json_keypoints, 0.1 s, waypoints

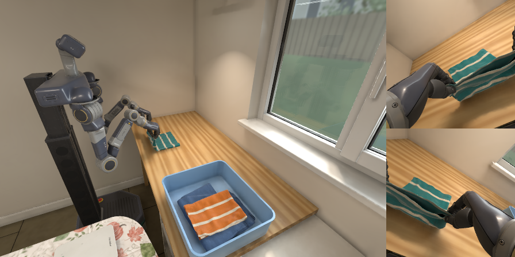R 413 -79 934, 7 18 -98, 100 0 7, 0, tips 15 37 125, 20 52 126, 4 52 126, -13 47 122, -28 49 109. L 412 120 934, 7 -17 -98, -100 0 -7, 0, tips 14 -40 126, 22 -52 126, 3 -50 126, -13 -47 122, -28 -49 109. Base. Camera 213 -1161 1542, 37 81 -46, 91 -42 0
{"right": {"points": [404.6, -100.5, 1051.4, 402.6, -79.4, 932.8, 422.5, -79.4, 934.2], "thumb": [14.9, 37.3, 125.5], "index": [20.5, 51.9, 126.1], "middle": [3.5, 51.5, 125.6], "ring": [-12.6, 47.1, 121.8], "little": [-27.6, 49.3, 109.4]}, "left": {"points": [403.9, 140.5, 1051.8, 401.7, 120.2, 933.2, 421.6, 120.2, 934.5], "thumb": [14.2, -39.8, 125.5], "index": [21.6, -52.0, 126.2], "middle": [3.0, -49.8, 126.4], "ring": [-12.7, -47.2, 121.6], "little": [-27.9, -48.5, 109.4]}, "base": [0.0, 0.0, 0.000]}

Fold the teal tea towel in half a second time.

{"right": {"points": [403.6, -100.1, 1052.1, 402.5, -79.0, 933.5, 422.4, -79.1, 935.0], "thumb": [19.2, 71.2, 109.7], "index": [19.3, 32.2, 117.6], "middle": [4.7, 42.6, 121.3], "little": [-27.7, 50.7, 109.4]}, "left": {"points": [402.1, 140.5, 1051.7, 399.7, 120.0, 933.0, 420.5, 120.0, 934.4], "thumb": [18.7, -74.8, 109.0], "index": [19.1, -32.5, 117.6], "middle": [4.9, -39.7, 121.1], "ring": [-12.7, -47.4, 121.6], "little": [-27.8, -49.3, 109.4]}, "base": [0.1, -0.4, 0.000]}
